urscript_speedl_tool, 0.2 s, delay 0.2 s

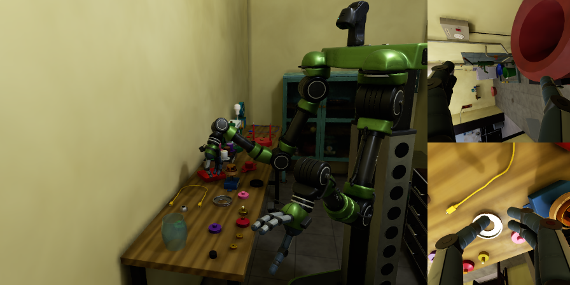R -29 571 1427, 1 100 2, 61 -2 79, 26, tips 0 -22 146, 12 21 146, -12 21 147. L 106 459 643, -71 33 -62, 25 94 22, 126, tips 0 75 145, 12 -74 147, -12 -74 147. Base. Camera 690, -1 28 96, 100 5 0

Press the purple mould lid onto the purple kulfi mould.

speedl(in_tool([-0.124, -0.203, 0.034, 0.01, 0.00, -0.39]), a=5) # right
rq_move(203) # right
set_thumb([0.000, 0.000, 0.000]) # right
set_index([0.000, 0.000, 0.000]) # right
set_middle([0.000, 0.000, 0.000]) # right
speedl(in_tool([0.000, 0.000, 0.000, 0.00, 0.00, 0.00]), a=5) # left
rq_move(0) # left
set_thumb([0.000, 0.000, 0.000]) # left
set_index([0.000, 0.000, 0.000]) # left
set_middle([0.000, 0.000, 0.000]) # left
set_base([0.000, 0.000, 0.00])
